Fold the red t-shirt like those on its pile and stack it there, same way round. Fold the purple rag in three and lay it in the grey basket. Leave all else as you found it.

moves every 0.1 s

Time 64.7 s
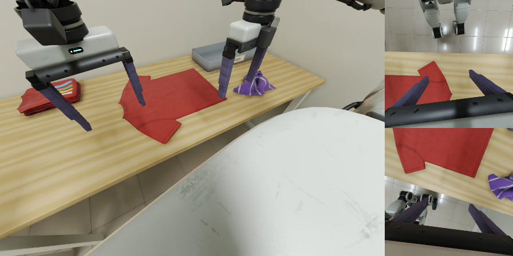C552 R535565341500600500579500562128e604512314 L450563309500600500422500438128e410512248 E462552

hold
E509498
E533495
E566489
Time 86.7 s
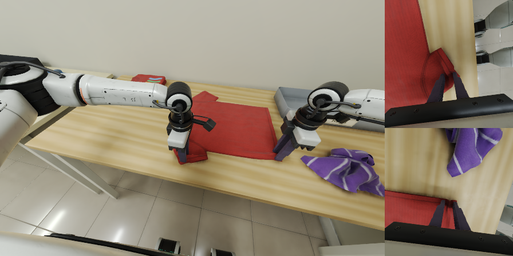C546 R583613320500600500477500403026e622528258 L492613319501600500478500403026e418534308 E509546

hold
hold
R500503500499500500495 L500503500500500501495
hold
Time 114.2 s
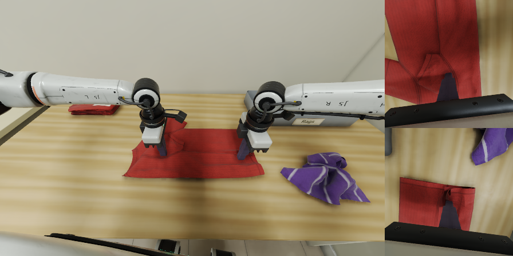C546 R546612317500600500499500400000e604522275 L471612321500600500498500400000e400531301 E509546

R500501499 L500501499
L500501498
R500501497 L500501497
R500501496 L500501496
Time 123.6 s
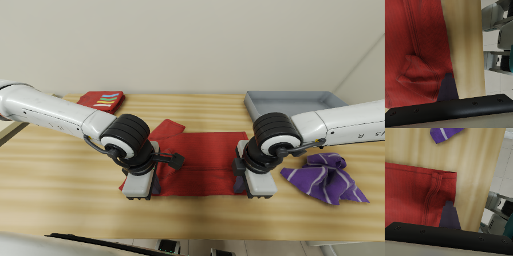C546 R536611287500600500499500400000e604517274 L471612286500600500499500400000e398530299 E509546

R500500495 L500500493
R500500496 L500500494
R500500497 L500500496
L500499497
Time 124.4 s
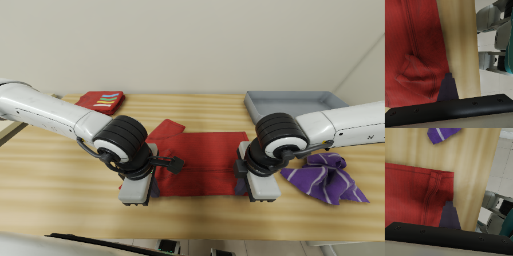C546 R535609285500600500499500400000e605516273 L471609284500600500498500400000e398529299 E509546

R500486500 L500485500
R500486501 L500485500
R500491501 L500491500
hold
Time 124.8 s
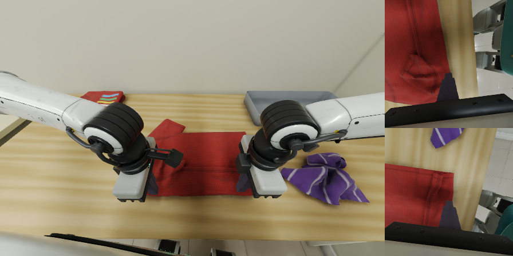C546 R536604286500600500499500400000e606514271 L471604284500600500498500400000e398526298 E509546

R500500500
L500500500
R500499501 L497500501
R503497505 L486500508497500500500
R505494510 L474501514494500500500
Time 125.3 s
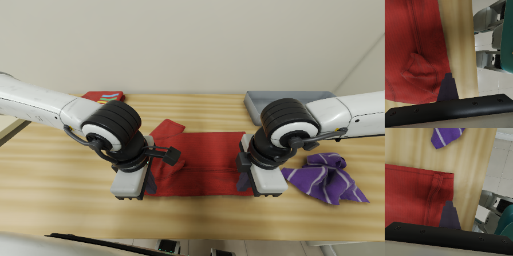C546 R536603286500600500499500400000e606514271 L468604285500600498499498400000e394526296 E509546

R506492513 L469502516493500500500
R506492513 L471502514494500500500
R506493513 L476502512494500500500
R506493512 L480502510493500501500
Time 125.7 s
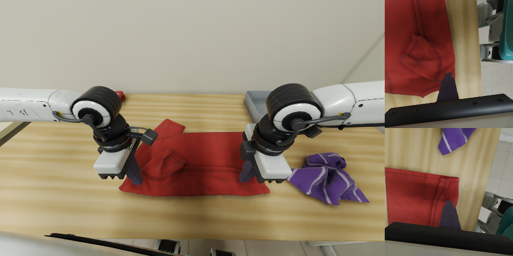C546 R539600292500600500499500400000e608513269 L456604292501599488498488401000e382530286 E509546

R506493512 L486503506493500501500
R506494513 L492503503494500500500
R506495513 L496505501
R505496513e500497498 L498508500
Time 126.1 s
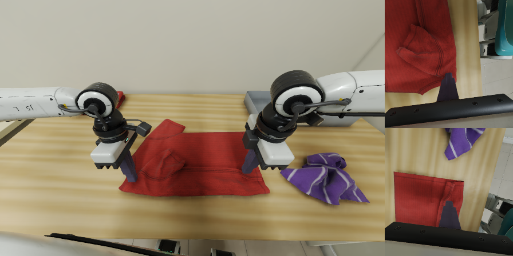C546 R541597298500600500499500400000e609513268 L451606293500598479498479402000e380532284 E509546

R505498512 L500510499500500501500e502499502
R505499512500500500510 L500511499
R505499513500500500506 L501509499
R505499513500500500507 L500507498
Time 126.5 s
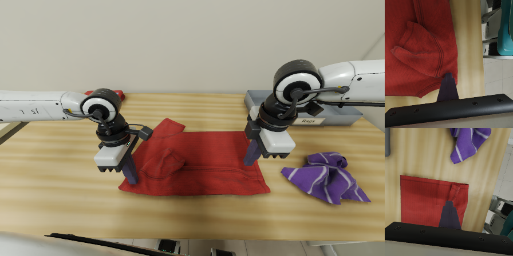C546 R544595303500600500499500400008e608512268 L451609293499598479499479402000e381531285 E509546

R505500512 L499503497
R505501512501500500507 L499501497
R504501513 L499500495
R504500513 L499500494
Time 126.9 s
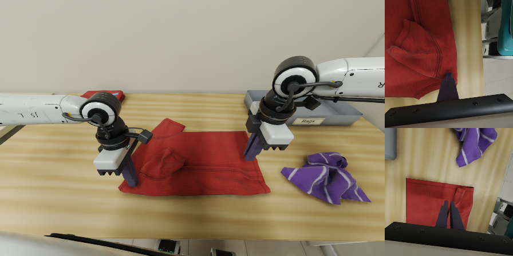C546 R546595309500600500499500400008e608514269 L451610291500598479499479402000e380532284 E509546

R504500513 L498500493
R504500513500500500504 L498500491
R505500513 L497501491
R505500512e497499503 L497501491
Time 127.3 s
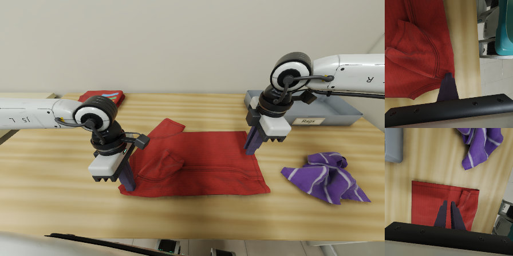C546 R548595314500600500499500400012e607515270 L450610288500598479499479402000e379532283 E509546

R504501512e496497503 L497500491
R504501513500500500504e496500504 L498500491
R504501513 L498500493
R504501513 L498500494
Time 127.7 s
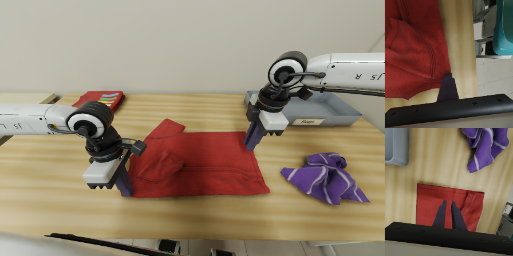C546 R550596320500600499499499400016e606515272 L449611284500598479499479402000e377533281 E509546

R504501513 L498500496
R504501512501500500505 L499499497
R504501512 L500497498
R504501513 L500493500
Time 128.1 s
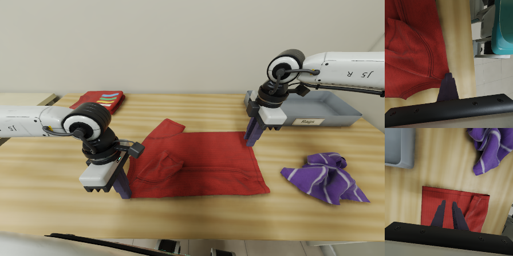C546 R551597325499600500499500400021e604517273 L448610282500598479499479402000e376533280 E509546

R503502513 L500488501
R503502513500500499504 L500485501
R504502513 L500484501
R503502513500500500500 L500484502
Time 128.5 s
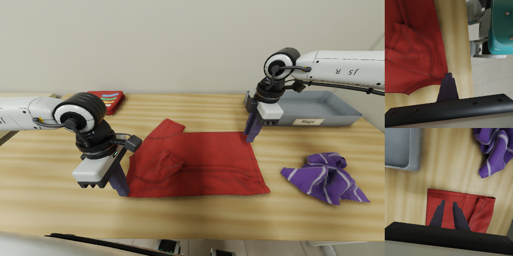C546 R553597331500600500499500400025e602518276 L449604283500598479499479402000e376531279 E509546

R503502513 L501486505501500500500
R503502513500500500505 L504488508503500500500
R503503512 L506489513504500500500
R503504512 L509490519504500500500
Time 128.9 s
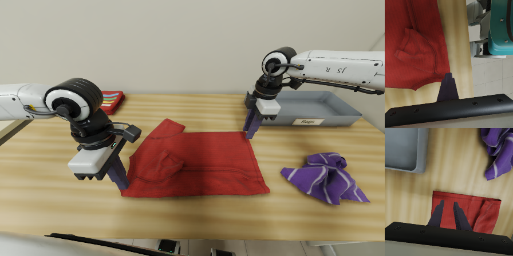C546 R554598337500600499499499400030e599520278 L450599287500599483499483401000e377529280 E509546

R503504513 L512491524504500500500
R503504513501500500504 L514491527504500500500
R503504513 L515491531504500500500e515489515
R502503512 L515492530504500500500e515490514
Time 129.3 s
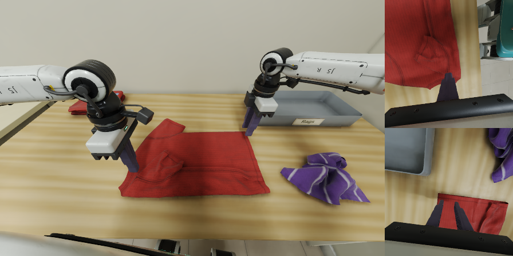C546 R556600343500600500499500400034e597522280 L456594298500599489499489401000e384525287 E509546

R501502508 L509495519
L503498506
hold
hold
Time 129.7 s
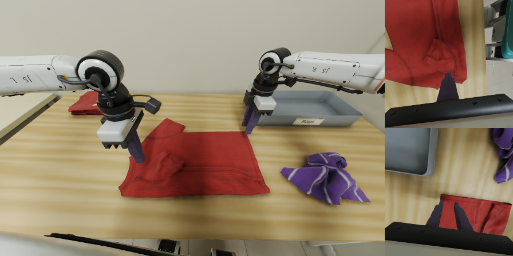C546 R556601345500600500499500400034e595523281 L458593303500600491499491400000e386524289 E509546

L503501520501500500510
R500500501 L506501540502500500500
R501501502 L508502546502500500500
L508502544502500500515
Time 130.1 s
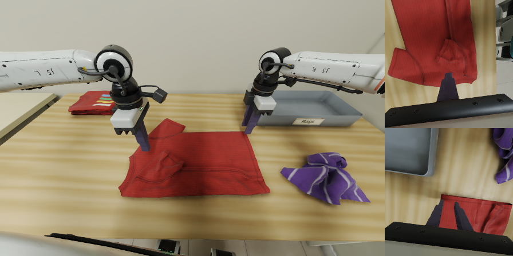C546 R556601345500600500499500400034e595523281 L460593314500600492499492400000e391524294 E509546

R500501500 L507502542502500500500
R500502501 L506503540502500500507e516499511
R500502501 L506503538503500499500e516498510
R500502501 L506503536503500500505
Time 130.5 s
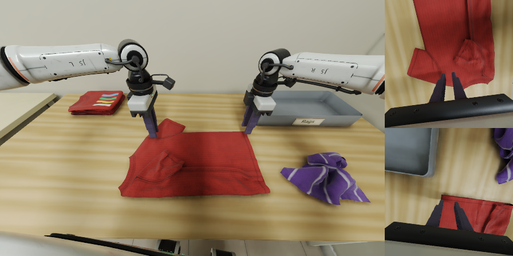C546 R556601345500600500499500400034e595523282 L464594334500600495499495400020e399524299 E509546

L505504534502500500500
R500502501 L504505532502500500505
R500502501 L504505529503500500500
R500502500 L504505526503500500505
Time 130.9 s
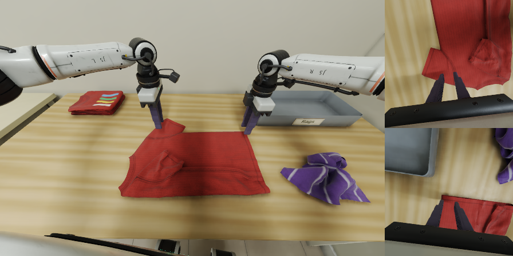C546 R556602346500600500499500400034e595524282 L466596348500600497499497400030e407526303 E509546

R500502500 L503505524
R500503501 L503505522502500500500
R500504501 L503506520
R500504501 L502508518
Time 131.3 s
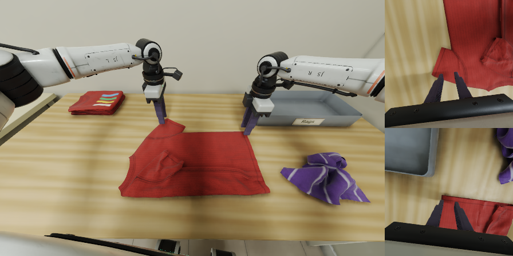C546 R556603346500600500499500400034e594524282 L467598357500600499499499400035e414528306 E509546

R500504501 L501510517
R500505501 L501512516
R501507501 L501514514
R501507500 L501513512
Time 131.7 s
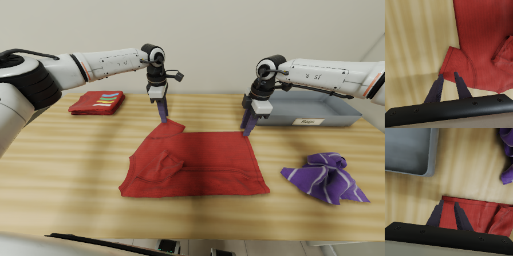C546 R556606346500600500499500400034e594526283 L468604365500600499499499400035e419531308 E509546

R500506500 L501512509
R500506500 L501511506
R500506500 L501509503
R500506500 L500508501
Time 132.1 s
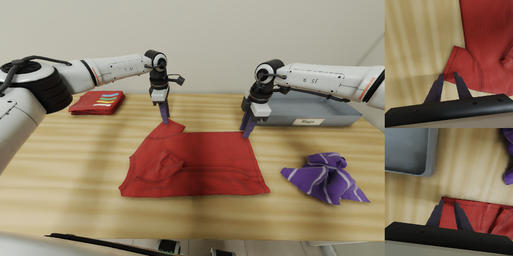C546 R556609346500600500499500400034e594527283 L468609368500600499499499400035e422534309 E509546

R500505500 L499507500
R500505500 L500506500
R500506500 L500506500
R500506500 L500505500
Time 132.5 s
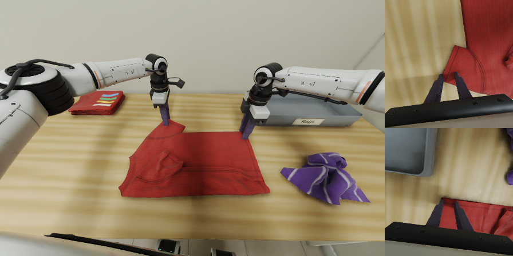C546 R556611346500600500499500400034e594528283 L468612368500600500499500400035e422535309 E509546

R500506500 L500505500
R500505500 L500504500
hold
hold
R500503500500500500493 L500503500500500500492
